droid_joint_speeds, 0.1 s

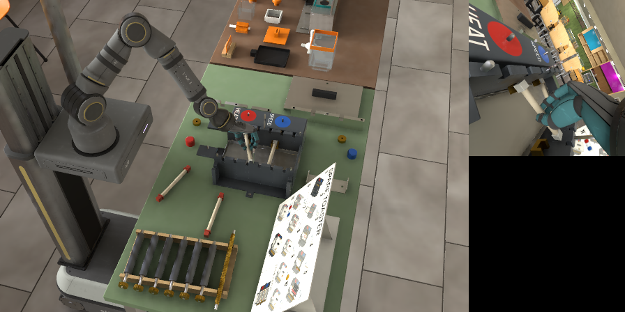R joints -59 46 -38 116 -13 -16 29, 514 160 80, 19 -17 -97, 93 36 12, 6, tips 12 29 104, 17 48 105, 3 48 105. Torso joints 588. Base. Camera 823 -992 1458, -19 61 -77, 96 26 -3

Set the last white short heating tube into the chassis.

[-0.64, 0.45, -0.47, -0.08, 0.84, 0.40, 0.28, 1.00, 0.000, 0.000, 0.000, 0.000, 0.000, 0.000, 0.000, 0.000, 0.000, 0.000, 0.000, 0.000, 0.00]
